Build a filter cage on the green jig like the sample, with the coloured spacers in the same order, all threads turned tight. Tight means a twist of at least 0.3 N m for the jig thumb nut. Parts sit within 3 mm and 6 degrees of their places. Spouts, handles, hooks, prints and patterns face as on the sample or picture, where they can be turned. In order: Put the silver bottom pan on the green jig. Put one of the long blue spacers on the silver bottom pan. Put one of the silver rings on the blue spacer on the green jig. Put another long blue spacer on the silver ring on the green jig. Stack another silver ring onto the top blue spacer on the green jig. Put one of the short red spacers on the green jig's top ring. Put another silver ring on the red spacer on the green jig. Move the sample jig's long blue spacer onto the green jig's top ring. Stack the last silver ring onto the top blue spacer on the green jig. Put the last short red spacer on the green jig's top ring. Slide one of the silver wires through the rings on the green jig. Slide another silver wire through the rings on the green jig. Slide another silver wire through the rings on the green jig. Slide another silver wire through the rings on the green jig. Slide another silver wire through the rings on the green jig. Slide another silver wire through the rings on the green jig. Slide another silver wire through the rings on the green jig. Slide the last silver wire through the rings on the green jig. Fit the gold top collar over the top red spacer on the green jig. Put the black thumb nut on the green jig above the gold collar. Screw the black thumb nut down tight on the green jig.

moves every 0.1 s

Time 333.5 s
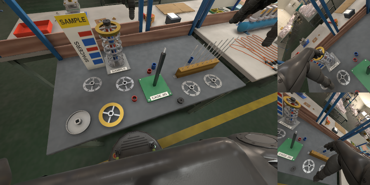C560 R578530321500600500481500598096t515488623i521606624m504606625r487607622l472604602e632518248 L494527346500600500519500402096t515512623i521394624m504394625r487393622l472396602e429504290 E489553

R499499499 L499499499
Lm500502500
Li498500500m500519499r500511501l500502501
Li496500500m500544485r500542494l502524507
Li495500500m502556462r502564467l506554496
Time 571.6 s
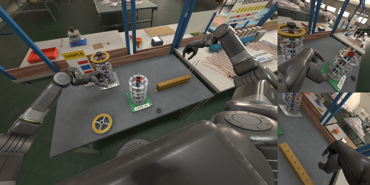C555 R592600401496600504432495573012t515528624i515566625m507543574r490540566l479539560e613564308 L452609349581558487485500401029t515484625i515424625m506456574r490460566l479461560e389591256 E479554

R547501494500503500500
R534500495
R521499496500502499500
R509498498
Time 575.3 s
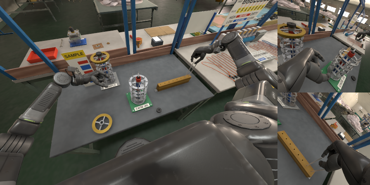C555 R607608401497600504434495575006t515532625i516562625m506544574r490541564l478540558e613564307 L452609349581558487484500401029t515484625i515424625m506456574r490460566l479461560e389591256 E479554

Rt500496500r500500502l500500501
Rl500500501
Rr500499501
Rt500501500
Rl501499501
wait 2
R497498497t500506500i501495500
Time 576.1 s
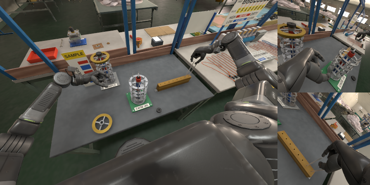C555 R607608401497600504434495575008t515530625i515563625m506544575r490540566l479539559e613564307 L452609349581558487484500401029t515484625i515424625m506456574r490460566l479461560e389591256 E479554

R494498495
Ri501495500
R497498497t500505500i500495500
Rt500505500i500495500
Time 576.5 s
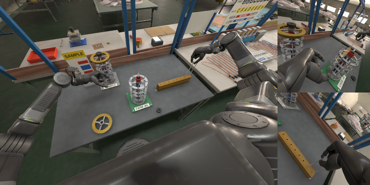C555 R606608400497600504434495575000t515537625i516557626m506544574r490540566l479539559e614564306 L452609349581558487484500401029t515484625i515424625m506456574r490460566l479461560e389591256 E479554

Rt500505500i500495500
R499499499i501495500
Rt500504498i501495498m500500499l500500499
Rt500505498i501494498m501500497r500500497l500500498
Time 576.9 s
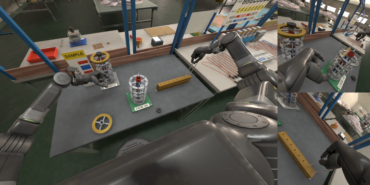C555 R606608400497600504434495575000t515538625i517554626m506544574r490540566l479539559e614564306 L452609349581558487485500401029t515484625i515424625m506456574r490460566l479461560e389591256 E479554

Rt500503499i500498499m500500498r500500499l500500499
Rt500500501i500501501m500500501r500500501l500500501
Rt500499501i499502501
Rt500498500i499502500r500500501
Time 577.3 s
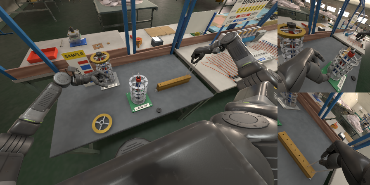C555 R606608400497600504434495575000t515538626i516557627m506544574r490540566l479539559e614564306 L452609349581558487484500401029t515484625i515424625m506456574r490460566l479461560e389591256 E479554

Rt501497500i500502500
Rt500496499i500504499
Rt500492499i499510499
Rt500494499
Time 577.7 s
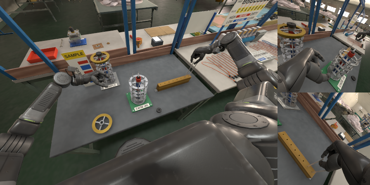C555 R605608400497600504434495575005t515532625i516560626m506544574r490540566l479539560e614564306 L452609349581558487484500401029t515484625i515424625m506456574r490460566l479461560e389591256 E479554

hold
Ri499502500
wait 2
Rt500503500i501497500
Rt500505500i501495500
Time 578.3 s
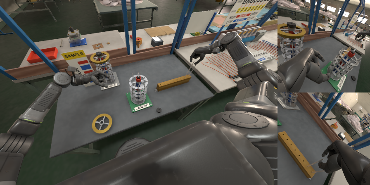C555 R606608400497600504434495575007t515531624i516563626m506544574r490540566l479539560e614564306 L452609349581558487484500401029t515484625i515424625m506456574r490460566l479461560e389591256 E479554

R500498498i501495500
Rt500504500i500495500
Rt500504500i500495500
Ri500495500
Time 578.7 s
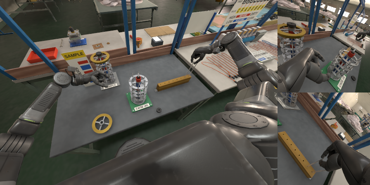C555 R606608400497600504434495575000t515536624i516556626m506544574r490540566l479539560e614564306 L452609349581558487484500401029t515484625i515424625m506456574r490460566l479461560e389591256 E479554

Rt500504500i501494500
Rt500504500
Rt500501500
Rt500505498i501494497m500500498r500501498l500500498
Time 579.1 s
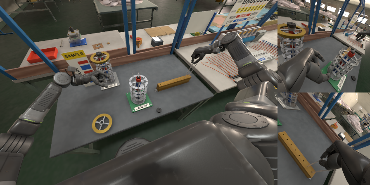C555 R606608400497600504434495575000t515537625i517554626m506544574r490540566l479539560e614564306 L452609349581558487485500401029t515484625i515424625m506456574r490460566l479461560e389591256 E479554

Rm500500497r500500497l501500497
Rt501509498i501493498r500500497
Rm500500497r500500497l501501497
Ri501492498m500500497r500500497
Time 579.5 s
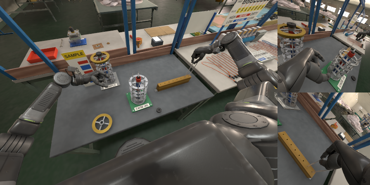C555 R606608400497600504434495575000t515538625i517554626m506544571r490540562l479540556e614564306 L452609349581558487484500401029t515484625i515424625m506456574r490460566l479461560e389591256 E479554

Rt501507498m500500497l500501498
Rm500500497r500501498l500501498
hold
hold
R499498499m500500499r499501499
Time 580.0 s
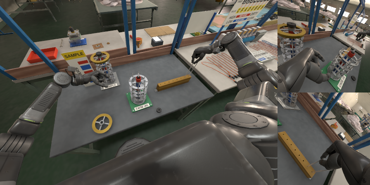C555 R606608400497600504434495575000t515538625i516553626m506544567r490541560l479541554e614564306 L452609349581558487484500401029t515484625i515424625m506456574r490460566l479461560e389591256 E479554

R499496499
R500492499
R500487500
R500481500
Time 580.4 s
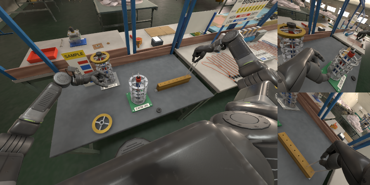C555 R606605400497600504434495575000t515538625i516553626m506544567r490541559l479541553e614564306 L452609349581558487484500401029t515484625i515424625m506456574r490460566l479461560e389591256 E479554

R499476501
R498469500
R497463500
R494459498
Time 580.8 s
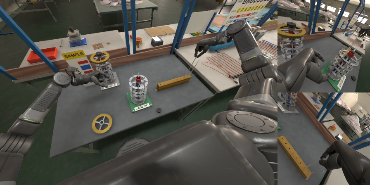C555 R605593401497600504434495575000t515538625i516553626m506544567r490541559l479541553e614561308 L452609349581558487484500401029t515484625i515424625m506456574r490460566l479461560e389591256 E479554

R490458495
R484458491
R479459488
R473461485
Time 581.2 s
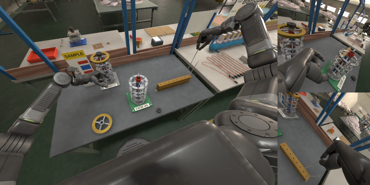C555 R599578398497600504434495575000t515538625i516553626m506544567r490541559l479541553e614557308 L452609349581558487484500401029t515484625i515424625m506456574r490460566l479461560e389591256 E479554

R467464482
R460467478
R456469476
R453471474
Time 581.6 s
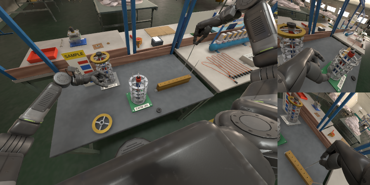C555 R583566390497600504434495575000t515538625i516553626m506544567r490541559l479541553e617555305 L452609349581558487484500401029t515484625i515424625m506456574r490460566l479461560e389591256 E479554

R452472473t502508498i501493498e501493500
R451473473
R451473473
R450474473500499501500
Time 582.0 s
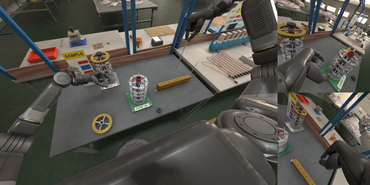C555 R564555380497600504434495575000t516538625i516553626m506544567r490541559l479541553e616553307 L452609349581558487484500401029t515484625i515424625m506456574r490460566l479461560e389591256 E479554

R450474473
R451476473
R451477473
R451480473
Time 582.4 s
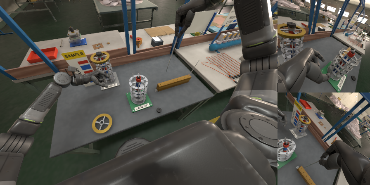C555 R545546370497600504434495575000t516538625i516553626m506544567r490541559l479541553e609552314 L452609349581558487484500401029t515484625i515424625m506456574r490460566l479461560e389591256 E479554

R452483473
R454488474
R457493476
R461498478t502507498i501494498
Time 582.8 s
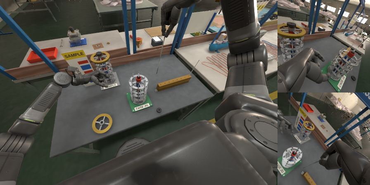C555 R528543360497600504434495575000t516538625i516553626m506544567r490541559l479541553e599551323 L452609349581558487484500401029t515484625i515424625m506456574r490460566l479461560e389591256 E479554

R466503481i501495498
R471507484t501506498m500500501r500500501l500499501
R477510486
R483511490e495502503
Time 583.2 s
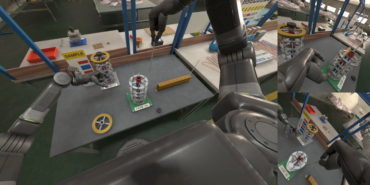C555 R517546355497600504434495575000t516536625i517551625m506544567r490541560l478540554e593551327 L452609349581558487484500401029t515484625i515424625m506456574r490460566l479461560e389591256 E479554

R488511493
R493509495
R496508496
R498505498
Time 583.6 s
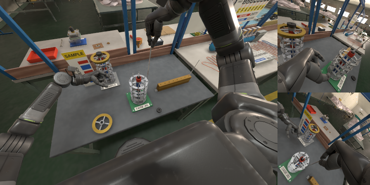C555 R514550353496600504434495575000t516536625i517551625m506544567r490541560l478540554e593552327 L452608349581558487484500401029t515484625i515424625m506456574r490460566l479461560e389591256 E479554

R499503499
hold
hold
R500499498
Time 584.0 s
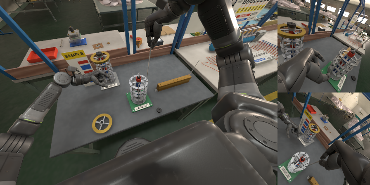C555 R514551354496600504434495575000t516536625i517551625m506544567r490541560l478540554e593553327 L452608349581558487485500401029t515484625i515424625m506456574r490460566l479461560e389591256 E479554

hold
hold
hold
hold
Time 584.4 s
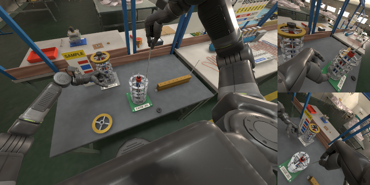C555 R514551353496600504434495575000t516536625i517551625m506544567r490541560l478540554e593553327 L452608349581558487484500401029t515484625i515424625m506456574r490460566l479461560e389591256 E479554

R501499499
hold
hold
hold
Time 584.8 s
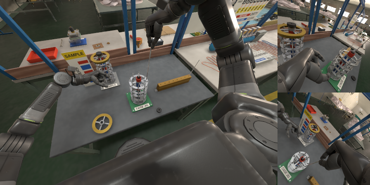C555 R515551354496600504434495575000t516536625i517551625m506544567r490541560l478540554e593553327 L452608349581558487484500401029t515484625i515424625m506456574r490460566l479461560e389591256 E479554

hold
hold
hold
hold
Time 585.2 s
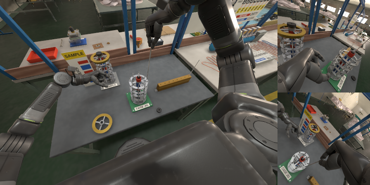C555 R515551354496600504434495575000t516536625i517551625m506544567r490541560l478540554e593553327 L452608349581558487484500401029t515484625i515424625m506456574r490460566l479461560e389591256 E479554

R500499497
hold
R501499496
R501499496
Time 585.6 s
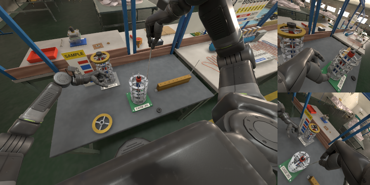C555 R515551353496600504434495575000t516536625i517551625m506544567r490541560l478540554e594553327 L452608349581558487484500401029t515484625i515424625m506456574r490460566l479461560e389591256 E479554

R502499495
R502499495
R502499495
R501499495
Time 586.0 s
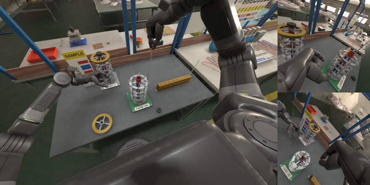C555 R516551351496600504434495575000t516536625i517551625m506544567r490541560l478540554e594553326 L452608349581558487484500401029t515484625i515424625m506456574r490460566l479461560e389591256 E479554

R501499496
R500499497
R500499497
hold
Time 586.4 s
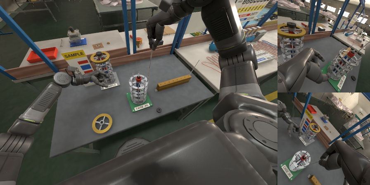C555 R516551351496600504434495575000t516536625i517551625m506544567r490541560l478540554e595553326 L452608349581558487484500401029t515484625i515424625m506456574r490460566l479461560e389591256 E479554

hold
hold
R500500499
hold
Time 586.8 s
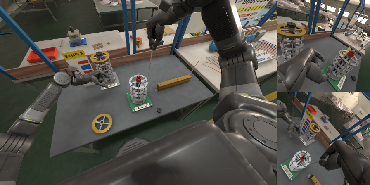C555 R516551351496600504434495575000t516536625i517551625m506544567r490541560l478540554e595553326 L452608349581558487484500401029t515484625i515424625m506456574r490460566l479461560e389591256 E479554

R499502498
R499503498
R499504498
R499504499
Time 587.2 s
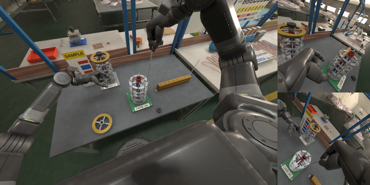C555 R516553351496600504434495575000t516536625i517551625m506544567r490541560l478540554e595554326 L452608349581558487484500401029t515484625i515424625m506456574r490460566l479461560e389591256 E479554

hold
hold
hold
R499502500
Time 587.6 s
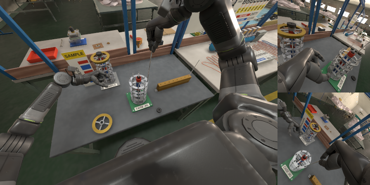C555 R515554351496600504434495575000t516536625i517551625m506544567r490541560l478540554e596554326 L452608349581558487484500401029t515484625i515424625m506456574r490460566l479461560e389591256 E479554

R499506503
R498513505
R498519507
R498527504
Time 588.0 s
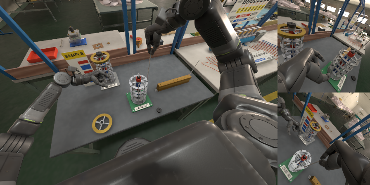C555 R515560353496600504434495575000t516536625i517551625m506544567r490541560l478540554e596557325 L452608349581558487484500401029t515484625i515424625m506456574r490460566l479461560e389591256 E479554

R499533502
R500537499
R500539499
R500539499t499508497
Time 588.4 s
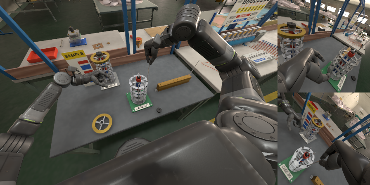C555 R515575354496600504434495575000t516536625i517551625m506544567r490541560l478540554e601562320 L452608349581558487484500401029t515484625i515424625m506456574r490460566l479461560e389591256 E479554

R500539499
R500538499
R499538498
R500538498
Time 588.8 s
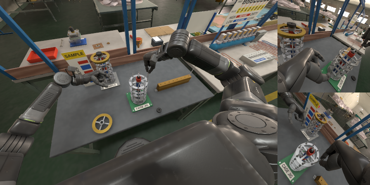C555 R515588354496600504434495575000t515536625i517551625m506544567r490541560l478540554e605568316 L452608349581558487484500401029t515484625i515424625m506456574r490460566l479461560e389591256 E479554

R500538498t501508498
R500534499
R500528499
R500518499
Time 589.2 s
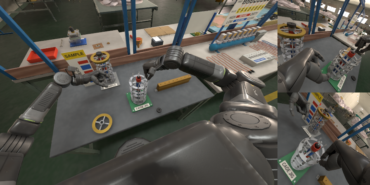C555 R515603354496600504434495575000t515536625i517551625m506544567r490541560l478540554e607572312 L452608349581558487484500401029t515484625i515424625m506456574r490460566l479461560e389591256 E479554

R500510499
hold
hold
hold
Rt501504499i500499500
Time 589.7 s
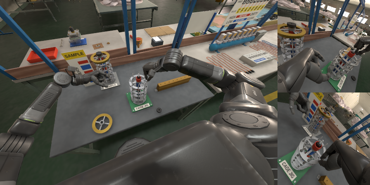C555 R515605354496600504434495575000t515536625i517551625m506544567r490541560l478540554e607573311 L452608349581558487484500401029t515484625i515424625m506456574r490460566l479461560e389591256 E479554

R500498499t501500500i500501500
R500497499t500499500
Rt500498500i500501500
R500497498t499498500i499503501
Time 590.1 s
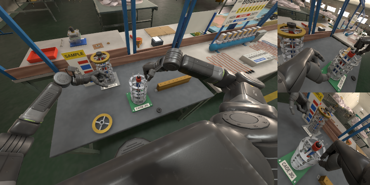C555 R515605354496600504434495575000t515533625i517551625m506544567r490541560l478540554e607573312 L452608349581558487484500401029t515484625i515424625m506456574r490460566l479461560e389591256 E479554

R500497498t499498499i499504501
R501495499t500492499i498517501m500500503r500500502l500500502
R501494499t500491499i498515499m500500505r500499503
R504488501t500494500i499511499m500500505r500498503
